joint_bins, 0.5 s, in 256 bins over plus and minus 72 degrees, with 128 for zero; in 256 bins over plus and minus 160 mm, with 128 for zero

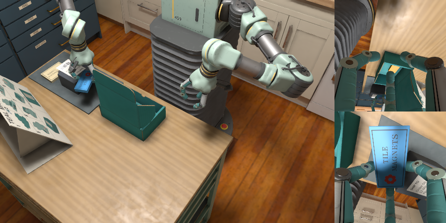R joints 107 41 -112 100 -106 92 -56, 508 -228 123, 0 0 -100, -11 -99 0, 55, tips 0 -38 146, 31 18 146, -29 16 145. L joints 78 59 -59 125 -121 118 76, 409 236 182, 9 -24 -97, 65 75 -13, 44, tips 0 30 146, 26 -15 147, -26 -15 146. Torso joints 315. Base. Camera 1082 609 1031, -51 -38 -77, -58 81 -1

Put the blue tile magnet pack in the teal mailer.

131 134 128 151 125 127 137 72 128 128 128 129 127 128 126 129 129 128 128 128 128 128 128 128 81 128 128 128 128 128 128 128 128 128 128 128 128 128
